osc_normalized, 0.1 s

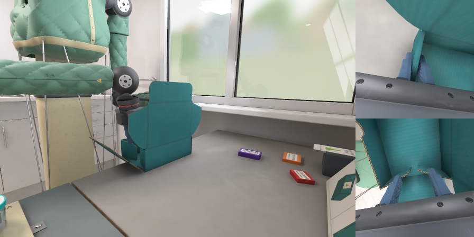R 581 -10 821, 0 18 -98, 100 0 0, 56. L 617 197 785, 49 -4 -87, -5 -100 1, 13. Base. Camera 1059 -353 1004, -64 75 -17, 76 65 2

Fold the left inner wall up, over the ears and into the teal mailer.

[0.000, 0.003, 0.000, 0.000, 0.000, 0.000, -0.07, 0.000, 0.000, 0.000, 0.000, 0.000, 0.000, 1.00, 0.000, 0.000, 0.000]
